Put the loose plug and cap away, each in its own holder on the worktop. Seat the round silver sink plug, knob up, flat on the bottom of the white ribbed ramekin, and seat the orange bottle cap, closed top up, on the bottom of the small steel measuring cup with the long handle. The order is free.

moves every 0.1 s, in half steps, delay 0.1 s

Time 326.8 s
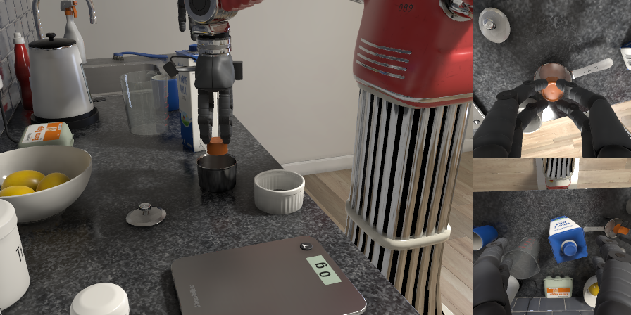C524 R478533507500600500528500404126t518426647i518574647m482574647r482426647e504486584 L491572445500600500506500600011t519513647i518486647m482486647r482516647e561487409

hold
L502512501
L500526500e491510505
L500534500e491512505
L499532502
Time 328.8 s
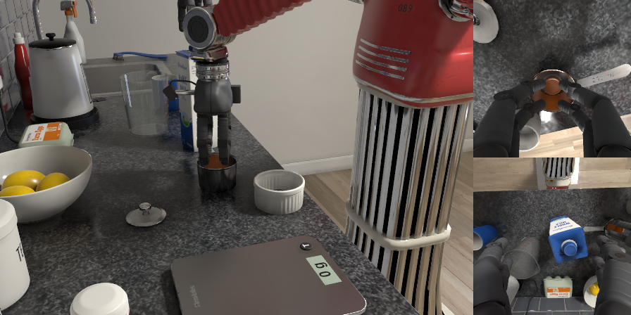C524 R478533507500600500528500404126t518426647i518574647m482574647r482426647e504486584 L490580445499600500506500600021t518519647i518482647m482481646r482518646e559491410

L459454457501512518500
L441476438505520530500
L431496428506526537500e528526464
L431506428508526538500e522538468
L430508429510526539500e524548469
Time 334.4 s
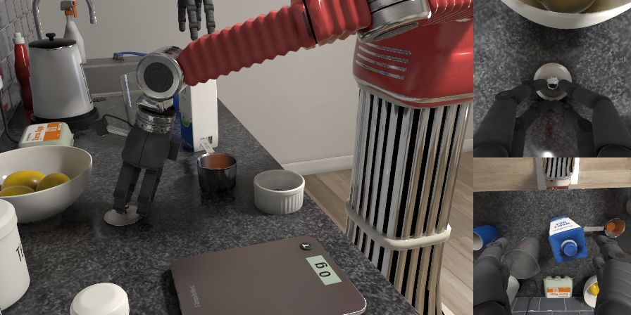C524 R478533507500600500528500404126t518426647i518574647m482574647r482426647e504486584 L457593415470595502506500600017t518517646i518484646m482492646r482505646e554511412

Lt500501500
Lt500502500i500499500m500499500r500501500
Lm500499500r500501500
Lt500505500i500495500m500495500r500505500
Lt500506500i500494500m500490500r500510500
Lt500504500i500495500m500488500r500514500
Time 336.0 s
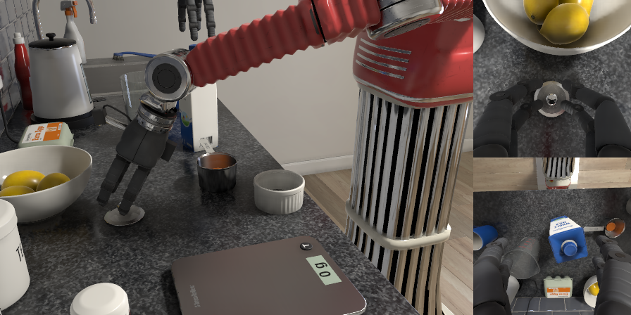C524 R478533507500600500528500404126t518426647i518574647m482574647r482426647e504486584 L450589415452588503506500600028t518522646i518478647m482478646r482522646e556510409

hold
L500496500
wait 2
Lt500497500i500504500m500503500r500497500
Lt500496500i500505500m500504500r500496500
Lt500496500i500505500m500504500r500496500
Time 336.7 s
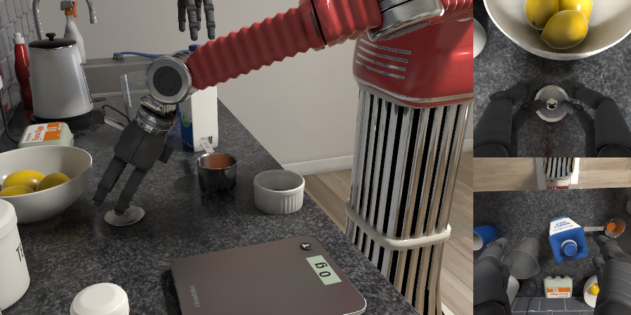C524 R478533507500600500528500404126t518426647i518574647m482574647r482426647e504486584 L449589415450587503506500600025t518520646i518479647m482479646r482521646e556510409

Lt500496500i500505500m500504500r500496500
Lt500496500i500505500m500504500r500496500
Lt500496500i500505500m500504500r500496500
Lt500496500i500505500m500499500r500501500
Lt500496500i500505500m500499500r500501500
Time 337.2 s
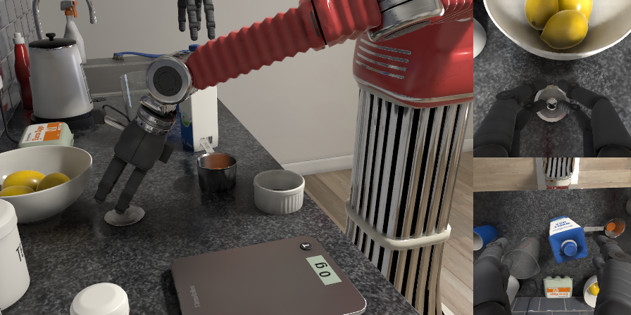C524 R478533507500600500528500404126t518426647i518574647m482574647r482426647e504486584 L449589415450587503506500600011t518514646i518487647m482483647r482517647e556510409

Lt500496500i500505500
Lt500496500i500505500
Lt500496500i500506500
Lt500496500
Lt500496500
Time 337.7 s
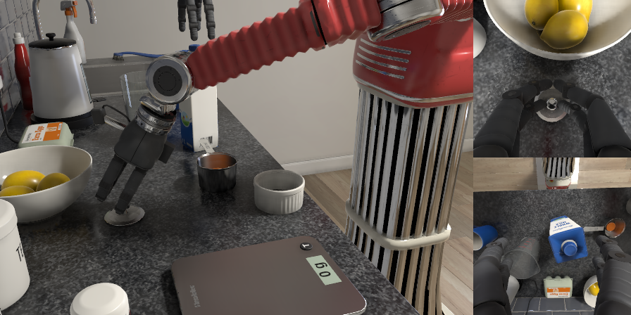C524 R478533507500600500528500404126t518426647i518574647m482574647r482426647e504486584 L449589415450587503506500600000t518508646i518493647m482482647r482518647e556510409

Lt500498499i500505498m500505499r500495499
Lt500497498i500507497m500507498r500493498
Lt500497500i500502499m500503500r500497500
L502488501t500496499i500506498m500504499r500496499
L504474502i500507497m500505498r500495498
L510456502500502500500t500496498r500495498
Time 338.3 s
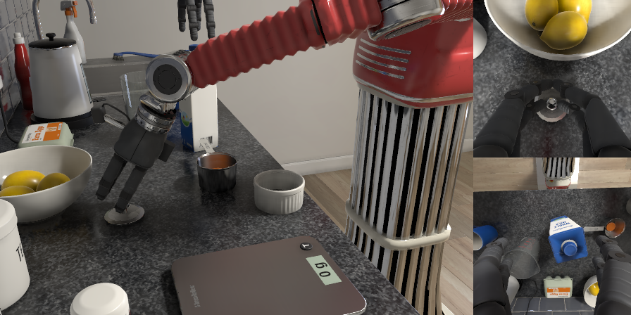C524 R478533507500600500528500404126t518426647i518574647m482574647r482426647e504486584 L449587416450587503506500600000t518507647i518494647m482484647r482517647e556509409

L518438503500504500500i500507497
L536432507500508500500
L563436511500516500500t500497498i500506497
L585456514500520500500e573458446
L596478519500522500500e576470447
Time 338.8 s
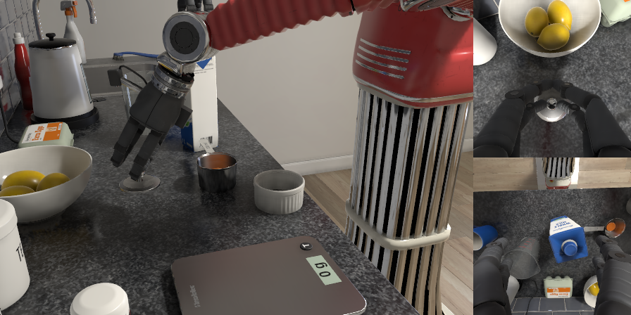C524 R478533507500600500528500404126t518426647i518574647m482574647r482426647e504486584 L459573417450586507515501599000t518507647i518495647m482484646r482517647e565500401

L600494520501524498500e577488450
L602498521501524498500e578498453
L603500519501524498500i500505498e581498458
L603500519501526498500t500497499
L603502519501524498500
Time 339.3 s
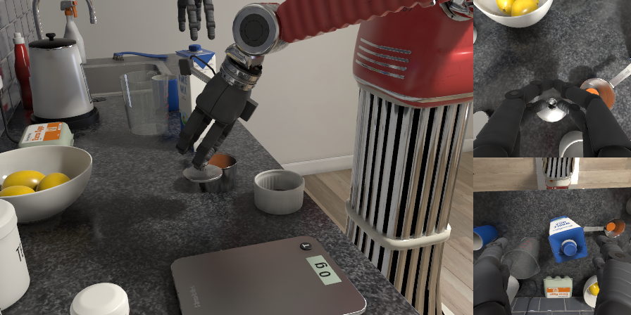C524 R478533507500600500528500404126t518426647i518574647m482574647r482426647e504486584 L486572423453586517535501594000t518507646i518495647m482484646r482517647e586495388

L600502520501522498500
L592502519501520498500t500497498
L580502516501518498500e567530480
L568500513501514498500e558530485
L553500509500510500500t500498499i500504498e547514491
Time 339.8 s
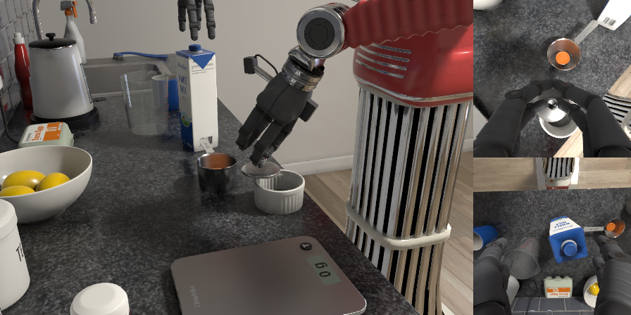C524 R478533507500600500528500404126t518426647i518574647m482574647r482426647e504486584 L512573428457587526553500585000t518507646i518495647m482484646r482517647e610502380

L532498507500506500500
L514498504
Li500504498
hold
hold
L505512498
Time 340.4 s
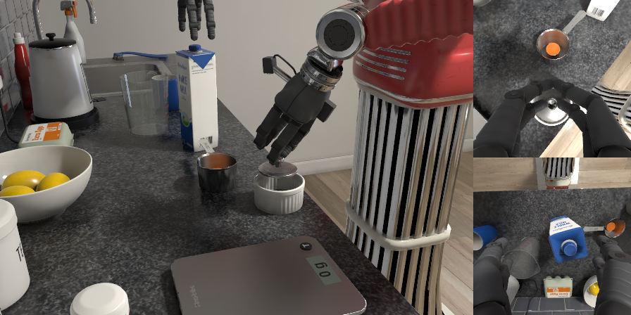C524 R478533507500600500528500404126t518426647i518574647m482574647r482426647e504486584 L516573428458587527555500583000t518508646i518495647m482484646r482517647e613503379

L508526497
L506532496
L503534499
L502530501
L502522501
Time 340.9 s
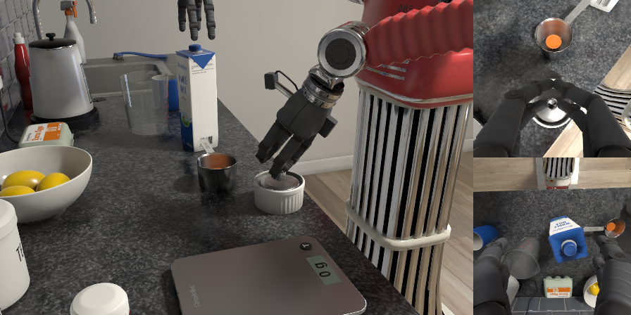C524 R478533507500600500528500404126t518426647i518574647m482574647r482426647e504486584 L517581428458587527555500583000t518508646i518495647m482484646r482517647e613505379

L502516501
L502510501i500503498
L502506501t500502499i500499499m500503499r500497499
Lt500508500i500490500m500499500r500500499
Lt500513500i500485500m500498500r500502500
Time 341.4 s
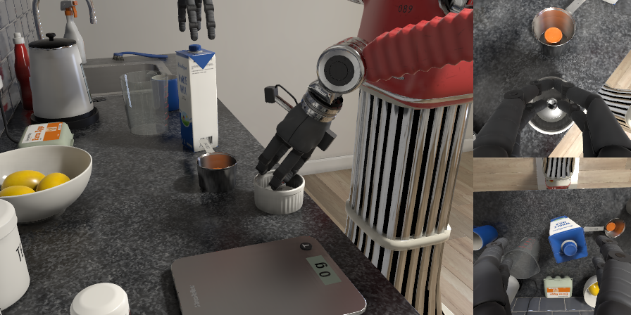C524 R478533507500600500528500404126t518426647i518574647m482574647r482426647e504486584 L517586428458587527555500583000t518509646i518494646m482484646r482517647e612506379

Li500486501m500498500
Lt500506500
Lt500501500i500497500
Lr500502500
Li500501500
Lt500499500
hold
L502494501t500499501i500501500r500501501
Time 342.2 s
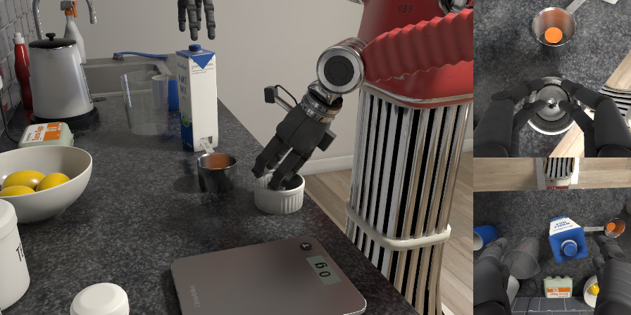C524 R478533507500600500528500404126t518426647i518574647m482574647r482426647e504486584 L517585428458587527555500583024t518520646i518480647m482482646r482519646e612506379

L502478501
L504460502t500502500i500497500m500497500r500503500
L511440505t500506500i500494500m500493500r500506500
L523426507t500509500i500490500m500490500r500509500e533482499
L538424514t500511500i500489500m500488500r500511500
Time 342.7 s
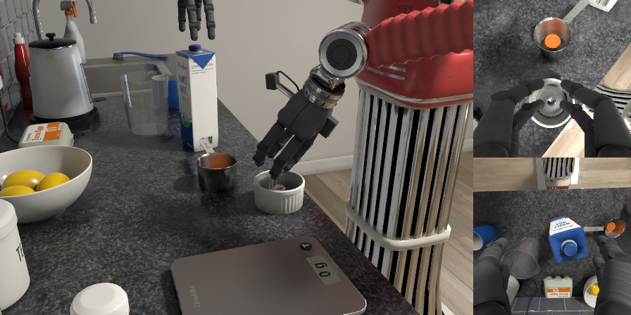C524 R478533507500600500528500404126t518426647i518574647m482574647r482426647e504486584 L518578428458587527555500583026t518521647i518479647m482479646r482521647e615505379

L549428518t500511500i500488500m500488500r500511500
L551442519t500512500i500488500m500488500r500512500
L547454517t500510500i500490500m500490500r500510500
L539466516i500493500
L528476512
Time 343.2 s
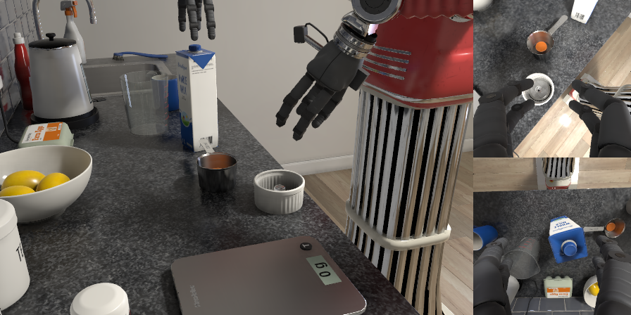C524 R478533507500600500528500404126t518426647i518574647m482574647r482426647e504486583 L531560433458587527555501584062t518539647i518462647m482462647r482538647e629505379

L517486507
hold
hold
hold
hold
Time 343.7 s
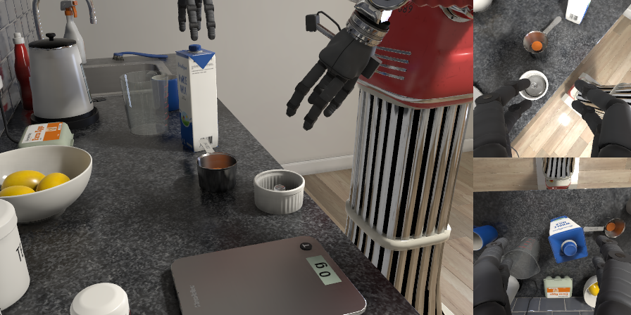C524 R478533507500600500528500404126t518426647i518574647m482574647r482426647e504486584 L533558434458587527555500583066t518541647i518459647m482460647r482540647e630506379

hold
hold
hold
hold
hold
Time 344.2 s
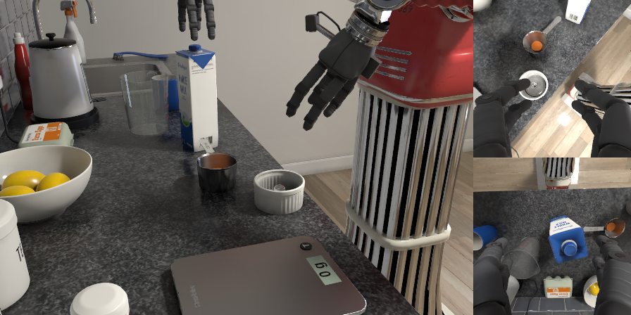C524 R478533507500600500528500404126t518426647i518574647m482574647r482426647e504486584 L533558434458587527555500583066t518541647i518459647m482460647r482540647e630506379

hold
hold
hold
hold
hold
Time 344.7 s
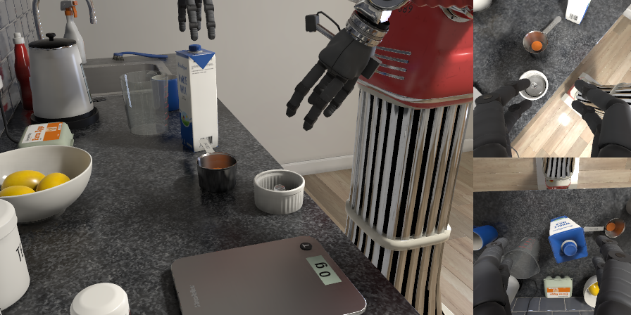C524 R478533507500600500528500404126t518426647i518574647m482574647r482426647e504486584 L533558434458587527555500583066t518541647i518459647m482460647r482540647e630506379

done
